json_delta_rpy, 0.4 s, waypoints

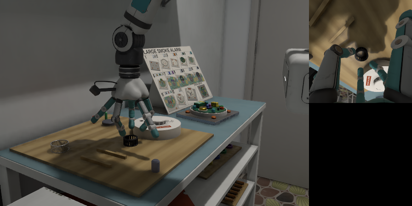R 556 -46 61, 0 0 -100, -21 -98 0, 52, tips 0 -34 147, 113 -36 129, 20 27 146, -20 28 147, -113 -37 129. Base. Camera 187 655 326, 38 -90 -23, -92 -39 0

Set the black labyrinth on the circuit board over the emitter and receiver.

{"arm": {"position": {"x": 2.5, "y": -2.8, "z": -26.4}, "rotation": {"roll": 0.1, "pitch": -0.1, "yaw": 0.2}, "thumb": {"thumb_x": 0.0, "thumb_y": 0.6, "thumb_z": -0.7}, "index": {"index_x": -0.4, "index_y": -0.1, "index_z": 0.4}, "middle": {"middle_x": 0.0, "middle_y": 0.2, "middle_z": 0.0}, "ring": {"ring_x": -0.1, "ring_y": 0.0, "ring_z": 0.0}, "little": {"little_x": -0.3, "little_y": -0.5, "little_z": -0.3}}}
